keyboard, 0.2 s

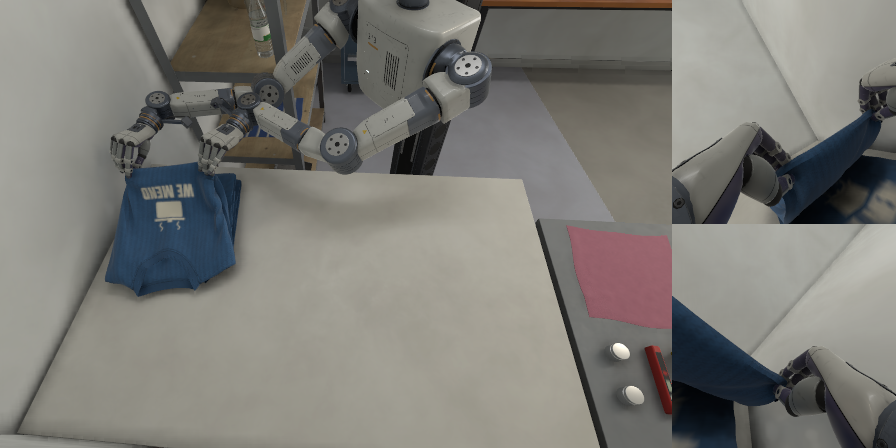R -587 691 625, -25 65 -72, -13 -75 -64, 0, tips 21 47 122, 23 63 128, 4 48 123, -12 47 122, -28 49 109. L -378 679 623, -43 66 -62, 20 73 65, 2, tips 13 -31 123, 22 -48 125, 2 -48 126, -13 -47 121, -28 -87 110. Base. Camera 1641, -2 84 54, 100 2 0

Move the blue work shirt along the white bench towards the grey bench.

R> f1 w1 L> f1 w1 x2
